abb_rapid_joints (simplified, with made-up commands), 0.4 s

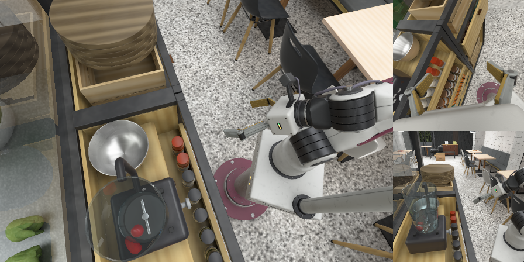R joints -33 -42 142 -36 51 -104, 293 27 1146, 67 -11 -74, -38 -90 -20, 144. Camera 362 340 1691, 7 -39 -92, -95 -29 5
MoveAbsJ [-33.2,-41.5,142.5,-36.0,51.1,-103.7], v10, fine, tool0;
g_MoveTo 143.9;

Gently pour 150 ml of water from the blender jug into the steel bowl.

MoveAbsJ [-47.0,-39.1,137.2,-49.1,51.7,-100.1], v300, fine, tool0;
g_MoveTo 144.0;
